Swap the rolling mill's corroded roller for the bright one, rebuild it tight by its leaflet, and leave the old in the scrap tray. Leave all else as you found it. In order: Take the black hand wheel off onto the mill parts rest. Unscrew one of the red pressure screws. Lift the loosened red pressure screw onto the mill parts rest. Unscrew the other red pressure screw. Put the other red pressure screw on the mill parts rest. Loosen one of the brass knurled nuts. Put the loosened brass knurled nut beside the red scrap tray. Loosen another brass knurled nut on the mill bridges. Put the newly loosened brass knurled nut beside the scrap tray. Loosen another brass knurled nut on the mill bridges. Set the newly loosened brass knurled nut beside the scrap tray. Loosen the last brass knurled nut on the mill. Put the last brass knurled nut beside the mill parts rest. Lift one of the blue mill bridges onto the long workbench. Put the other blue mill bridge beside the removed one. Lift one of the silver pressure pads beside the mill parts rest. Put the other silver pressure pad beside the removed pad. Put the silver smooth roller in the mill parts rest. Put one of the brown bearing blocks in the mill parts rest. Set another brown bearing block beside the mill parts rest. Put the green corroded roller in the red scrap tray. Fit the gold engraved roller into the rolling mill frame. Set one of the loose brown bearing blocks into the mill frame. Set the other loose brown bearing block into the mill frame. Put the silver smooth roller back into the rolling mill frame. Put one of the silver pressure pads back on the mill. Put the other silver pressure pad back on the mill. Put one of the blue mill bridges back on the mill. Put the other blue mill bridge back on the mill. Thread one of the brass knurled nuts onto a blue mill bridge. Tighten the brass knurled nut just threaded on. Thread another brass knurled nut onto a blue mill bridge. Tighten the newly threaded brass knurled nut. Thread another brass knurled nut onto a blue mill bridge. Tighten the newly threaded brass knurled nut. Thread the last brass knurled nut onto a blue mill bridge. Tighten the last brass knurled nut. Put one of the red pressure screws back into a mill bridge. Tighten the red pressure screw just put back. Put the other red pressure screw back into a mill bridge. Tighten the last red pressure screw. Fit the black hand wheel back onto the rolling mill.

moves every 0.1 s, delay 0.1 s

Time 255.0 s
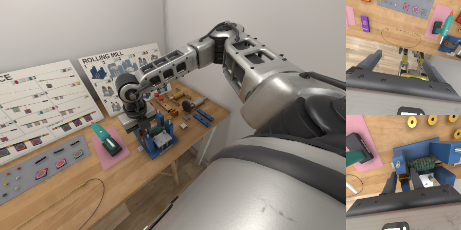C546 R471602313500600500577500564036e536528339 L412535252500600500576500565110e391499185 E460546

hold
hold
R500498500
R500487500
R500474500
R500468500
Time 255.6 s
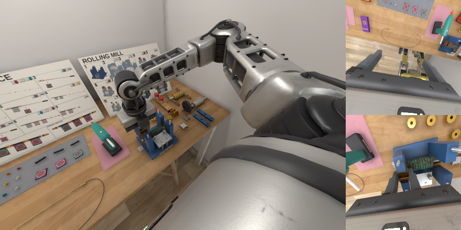C546 R471596313500600500577500564027e537526339 L412535252500600500576500565110e391499185 E460546

R500468500
R500469500
R502470502e505483497
R512475513
R524483524
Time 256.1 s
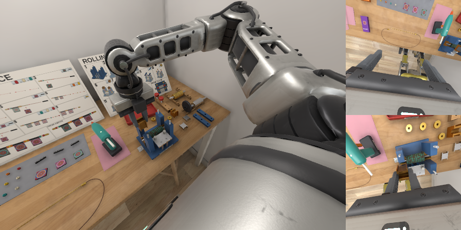C546 R472582314500600500577500564027e539520338 L412535252500600500576500565110e391499185 E460546

R533494532
R537503536
R538513537
R537520536
R534526533
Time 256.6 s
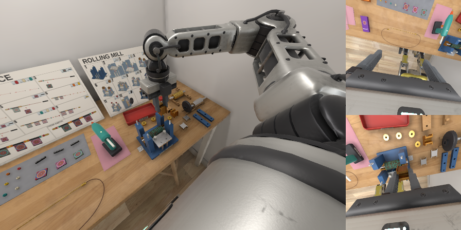C546 R491583332500600500577500564027e561523336 L412535252500600500576500565110e391499185 E460546

R530532530
R525540525
R520544520e510512496
R513545512e502509499
R506541506
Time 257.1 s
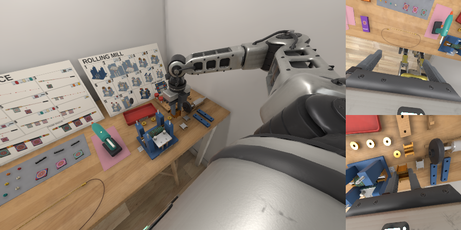C546 R505604346500600500577500564027e573532332 L412536252500600500576500565110e391499185 E460546

R502529502
R500516500
R500507499
hold
hold
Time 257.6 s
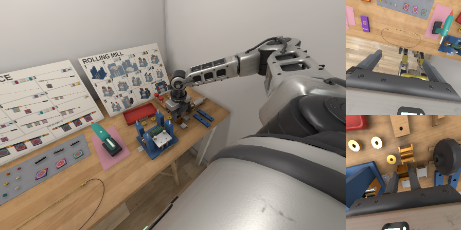C546 R506615347500600500577500564027e572535333 L412535252500600500576500565110e391499185 E460546

R500500500500500500540
R500500500500500500540
R500500500500500500540
R500500500500500500514
hold
hold
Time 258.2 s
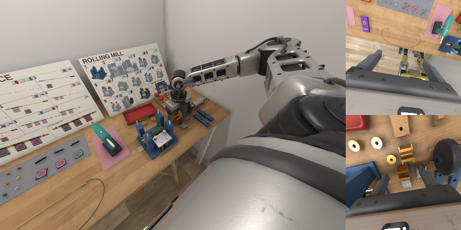C546 R506615347500600500577500564080e572535333 L412535252500600500576500565110e391499185 E460546

hold
R500499500
R500495500
R499480499
R497465498
R495457495
R491456491
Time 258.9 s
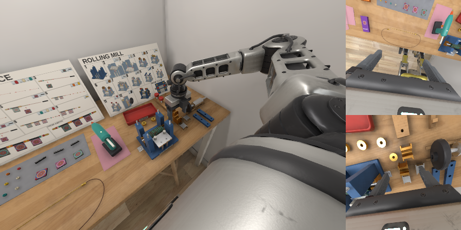C546 R505607347500600500577500564080e574533332 L412535252500600500576500565110e391499185 E460546

R486459485e494485502
R481463480
R475472474
R471482470
R469495467
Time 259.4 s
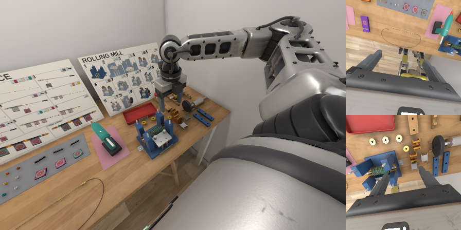C546 R497585337500600501577500564080e568525334 L412534252500600500576500565110e391499185 E460546

R469506468
R473516472
R480522479
R490524489
R497524497e493508502
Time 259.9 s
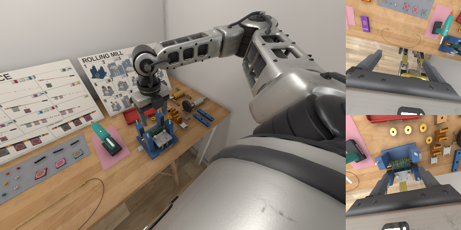C546 R482589322501600501577499564080e551524338 L412535252500600500576500565110e391499185 E460546

R500524500e496506501
R500524500
R500524501
R500522501
R501514500
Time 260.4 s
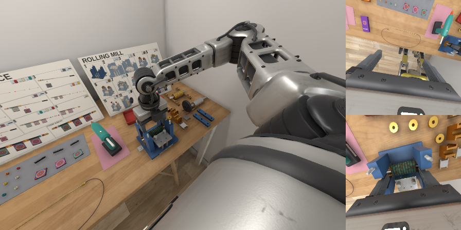C546 R481604321500600500577500564080e548530339 L412535252500600500576500565110e391499185 E460546

hold
hold
hold
R499500500500500500460
R499500500500500500460
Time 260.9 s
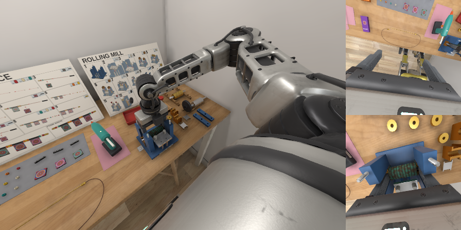C546 R481606321500600500577500564080e548531339 L412535252500600500576500565110e391499185 E460546

R500500500500500500460
R500500500500500500490
R500493500500500500490
R500482500500500500490
R499471500
R500467499
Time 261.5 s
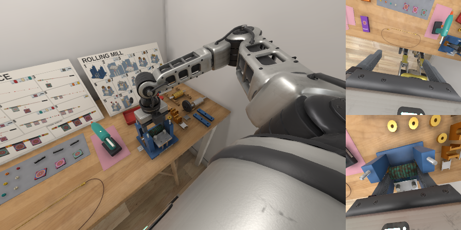C546 R481602321500600500577500564071e549528339 L412535252500600500576500565110e391499185 E460546

R500467500
R500469500
R499470500
R499470500
R495474508500501500500e497486498
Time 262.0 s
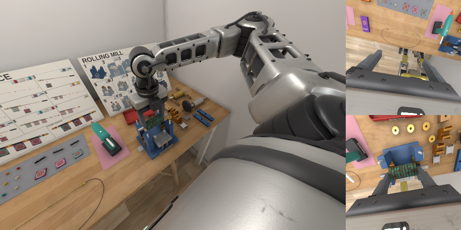C546 R481585321500600500577500564071e551522338 L412535252500600500576500565110e391499185 E460546

R485482522500503500500
R476494535500504500500
R472504542500504500500
R471512544500505500500
R471517543501505501500
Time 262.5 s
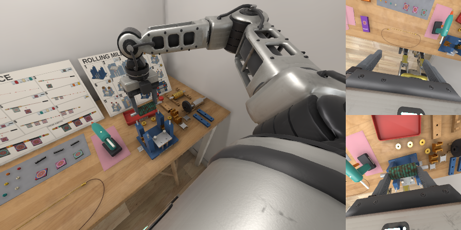C546 R471582337501600499580500560071e541522339 L412535252500600500576500565110e391499185 E460546

R472523541501505501500
R474528539501505500500
R478533533501504500500
R484536523501503500500
R491529513501503501500
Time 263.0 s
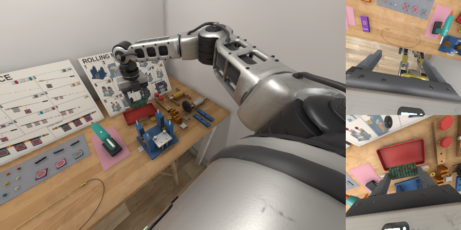C546 R458596356501600499585500553071e527530338 L412535252500600500576500565110e391499185 E460546

R497513505
hold
hold
hold
R500500499500498500500
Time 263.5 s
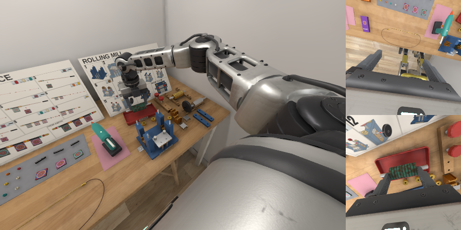C546 R456604359500600500586500551071e523534338 L412535252500600500576500565110e391499185 E460546

R501502499500497500500
R501506499
R501508500
R500510499
R500510499
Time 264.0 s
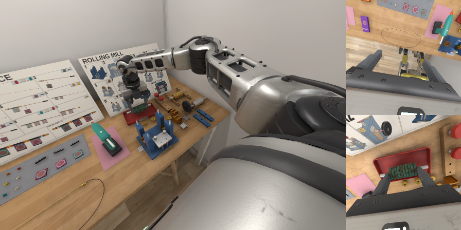C546 R456607359500600500585500553071e523536338 L412535252500600500576500565110e391499185 E460546

R500510499
R500509500e496502499 Le500500499
R500505500e497500499 Le500500499
Re500499500
hold
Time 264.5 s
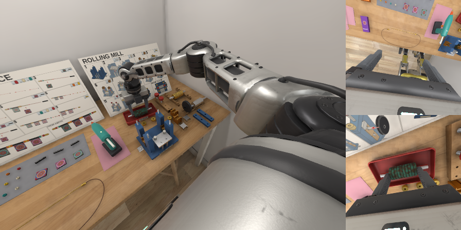C546 R456613359500600500585500553071e522538337 L412535252500600500576500565110e391499185 E460546

hold
R500500500500500500510
R500500500500500500509
R501500499
hold
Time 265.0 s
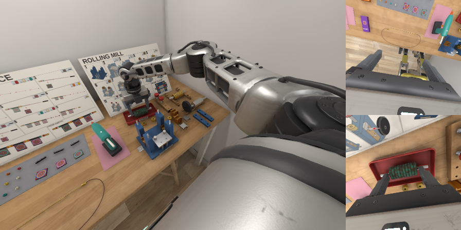C546 R456613359500600500585500553080e522538337 L412535252500600500576500565110e391499185 E460546

R501495500
R500485500
R507478506500499500500
R520478516500498500500
R532482525500496500500
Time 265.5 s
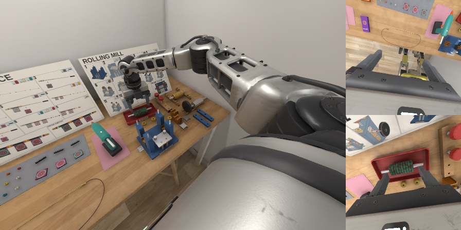C546 R458606361500600500584500554080e524535338 L412535252500600500576500565110e391499185 E460546

R538487530500495500500
R542492532500495499500
R543494534500496499500
R543496534500496500500
R543498534500495500500
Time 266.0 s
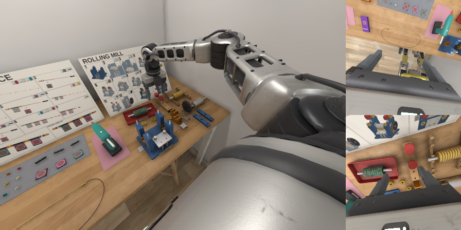C546 R482600379500600500579500561080e541533340 L412535252500600500576500565110e391499185 E460546

R543500534500495500500
R542502534500496500500
R540506531500496500500
R536511527500496499500
R525511519501497499500
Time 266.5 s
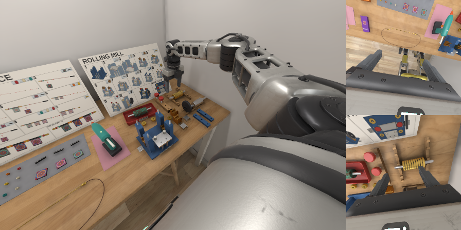C546 R502602395500600500574501567080e547535340 L412535252500600500576500565110e391499185 E460546

R510506509
hold
R499500500500500500500
hold
hold
R501503499500503500500
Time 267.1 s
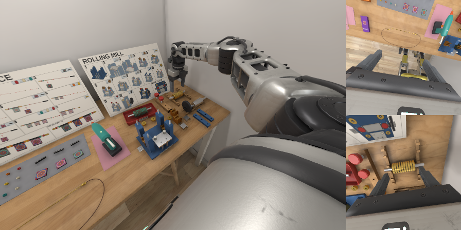C546 R507604399500600500573500569080e546537340 L412535252500600500576500565110e391499185 E460546

R502506499500506500500
R502511500500505500500
R500515500
R499517500
R500516500
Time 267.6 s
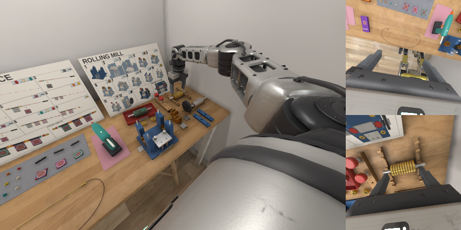C546 R507608399500600500577500564080e546539340 L412535252500600500576500565110e391499185 E460546

R500509500
hold
hold
hold
R500500500500500500460
R500500500500500500460
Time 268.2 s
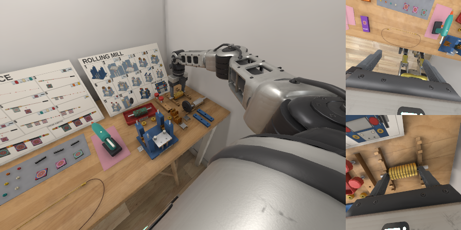C546 R507613399500600500577500564080e545541339 L412535252500600500576500565110e391499185 E460546

R500500500500500500460
R500500500500500500490
R500497500500500500490
R500492500500500500490
R499479498e506485500
R498464494
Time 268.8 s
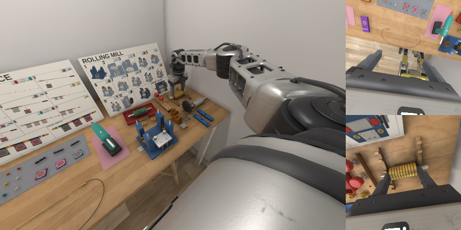C546 R507610398500600500577500564071e546539339 L412535252500600500576500565110e391499185 E460546

R495456485
R492455476
R489460467
R486467461
R485473457
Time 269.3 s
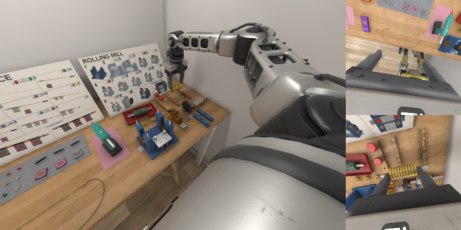C546 R503590387500600500577499564071e555529338 L412535252500600500576500565110e391499185 E460546

R484478455
R484482453
R483485452
R483488451
R483491451
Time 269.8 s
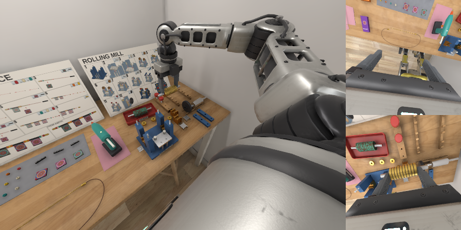C546 R495581362500600501577499564071e562525336 L412535252500600500576500565110e391499185 E460546

R483494451e496492500
R482496451
R482499450
R483503451
R485508455
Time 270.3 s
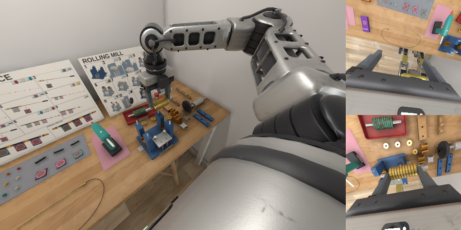C546 R486580335500600501577499564071e559522337 L412535252500600500576500565110e391499185 E460546

R487514462
R491513474
R496506488
hold
hold
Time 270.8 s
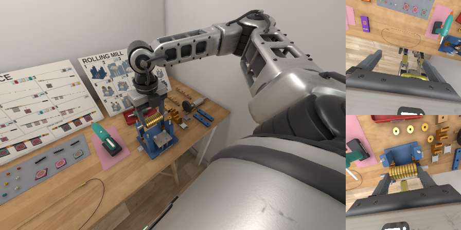C546 R481585321500600500577500564071e551523338 L412535252500600500576500565110e391499185 E460546

hold
R500499501
R500502501
R500510500500499500500
R499518500
R500521499e496506501
